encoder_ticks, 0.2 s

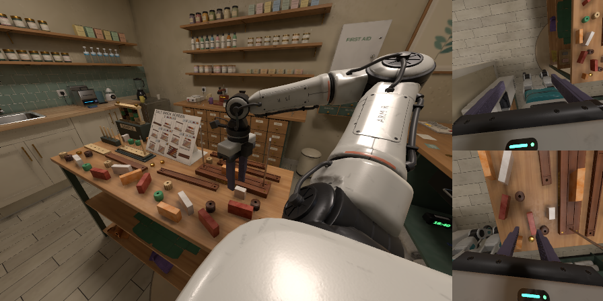R joints 32 124 -35 125 -65 76 28, 264 -460 176, -1 -1 -100, -26 -96 1, 47. L joints 162 9 -126 67 -21 108 -135, 363 85 492, 0 0 -100, 0 -100 0, 128. Torso joints 386. Base. Head -63 29. Camera 111 -81 523, 40 -78 -48, -89 -45 0
2415,3461,1650,3469,1305,2918,2365,47,3886,2155,613,2808,1804,3278,508,128,386,0,0,2048,1332,2374

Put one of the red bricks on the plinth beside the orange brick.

2308,3385,1745,3493,1249,2893,2508,47,3885,2155,613,2808,1804,3278,508,128,386,0,0,2048,1332,2374
